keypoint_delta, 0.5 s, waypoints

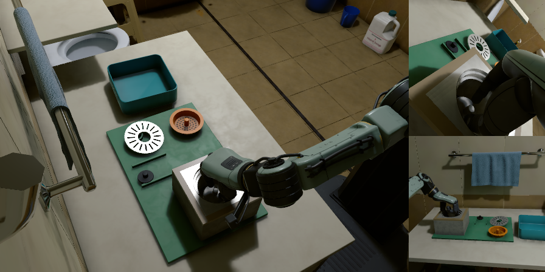R 77 777 458, 2 99 15, -66 -10 75, 10, tips 19 35 148, 21 76 150, 8 52 81, -13 49 72. Camera 856, 5 78 62, 100 -6 0

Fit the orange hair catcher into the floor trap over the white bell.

R498430519496501493492500501t500500501i499500500m500501505r500499506
